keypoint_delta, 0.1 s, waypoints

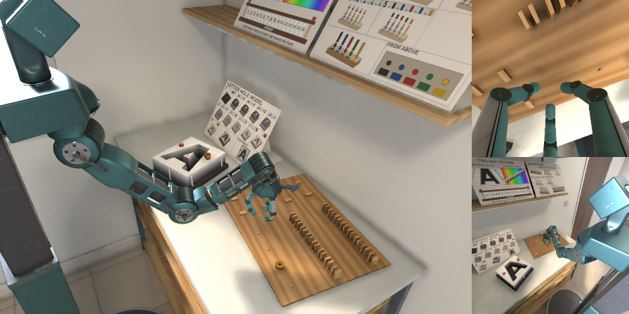R 98 804 870, -8 100 -3, -56 -7 -83, 40, tips 0 -28 152, 25 14 153, -24 14 152. Base. Camera 1713, 0 55 83, 100 -1 0

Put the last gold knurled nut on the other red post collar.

R527495410504501504496500498t500501500i500500500m500500500 B500500500
